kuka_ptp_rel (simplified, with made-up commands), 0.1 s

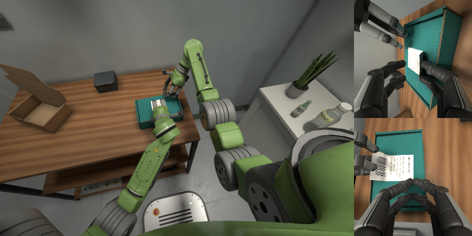R joints 0 31 50 24 79 -135 55, 631 -84 902, -5 47 -88, 100 5 -4, 0, tips 19 -5 146, 18 7 146, -18 5 146, -18 -8 147. L joints -43 -26 58 85 -12 -88 67, 537 -23 913, 83 3 -55, -55 -2 -83, 30, tips 18 23 147, 18 -23 146, -18 -23 146, -18 23 147. Torso joints 634. Base. Head -12 56. Camera 103 -17 1469, 54 -12 -83, -21 -98 0

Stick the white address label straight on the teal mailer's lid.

R: PTP_REL {A1 0.07, A2 0.10, A3 -0.51, A4 0.12, A5 -0.28, A6 0.38, A7 -0.46}
L: PTP_REL {A1 0.84, A2 1.07, A3 1.14, A4 -1.46, A5 3.30, A6 -2.75, A7 -0.26}
L: GRIP(30.4)
